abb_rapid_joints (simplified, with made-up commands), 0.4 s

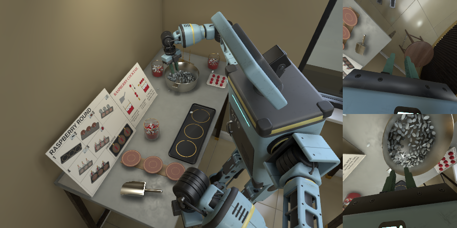R joints 90 102 -84 100 -83 95 60, 243 -603 1012, -20 10 -97, -87 -48 13, 24. L joints 123 62 -89 107 105 -105 48, 415 332 1183, 0 0 -100, -1 100 0, 27. Torso joints 497. Base. Camera 529 609 1970, -15 -66 -74, -98 20 1
T_ROB_R: MoveAbsJ [90.0,102.5,-84.5,100.3,-82.9,94.7,59.7], v10, fine, tool0;
T_ROB_R: g_MoveTo 24.0;
T_ROB_L: MoveAbsJ [123.0,61.7,-89.3,107.1,105.3,-104.6,48.0], v10, fine, tool0;
T_ROB_L: g_MoveTo 27.3;
Set_torso [497.2];
Set_base [0.0,0.0,0.0];

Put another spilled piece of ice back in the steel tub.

T_ROB_R: MoveAbsJ [89.1,100.6,-83.8,96.4,-78.9,93.8,75.0], v40, fine, tool0;
